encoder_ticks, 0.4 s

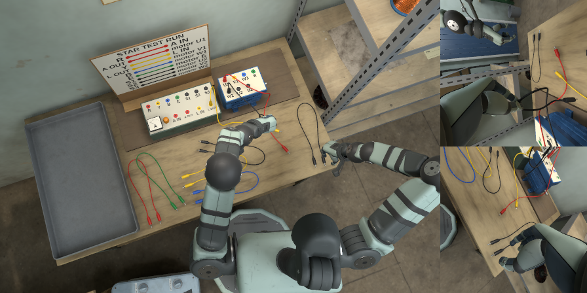R joints 142 35 5 128 16 1 -54, 383 -257 971, -29 -16 -94, 81 49 -33, 17, tips 13 19 104, 12 60 105, 6 36 62, -8 34 55. L joints 141 -10 10 111 -30 13 -90, 525 -9 1068, 64 -1 -77, 7 100 6, 0, tips 12 -35 105, 14 -43 105, 6 -37 55, -8 -35 48. Torso joints 814. Base. Camera 141 171 2268, 24 -1 -97, -6 -100 0
3669,2444,2108,3509,2229,2056,1437,17,13,19,104,12,60,105,6,36,62,-8,34,55,3650,1938,2163,3311,1709,2194,1021,0,12,-35,105,14,-43,105,6,-37,55,-8,-35,48,814,0,0,2048

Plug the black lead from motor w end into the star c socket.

3669,2445,2108,3509,2229,2056,1437,17,13,19,104,12,61,105,6,36,63,-8,35,55,3649,1934,2165,3313,1711,2199,1023,0,13,-45,102,16,-33,102,6,-37,55,-8,-35,49,814,0,0,2048
